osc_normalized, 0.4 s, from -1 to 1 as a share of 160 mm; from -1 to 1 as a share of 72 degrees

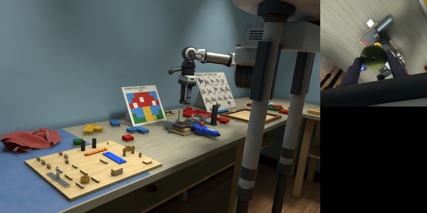R 597 -55 173, 0 0 -100, 92 -40 0, 55. Base. Camera -254 925 397, 71 -68 -20, -68 -73 7

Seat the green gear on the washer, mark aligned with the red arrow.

[0.021, -0.092, -0.337, 0.003, 0.001, 0.029, 0.18, 0.000, 0.000, 0.000]
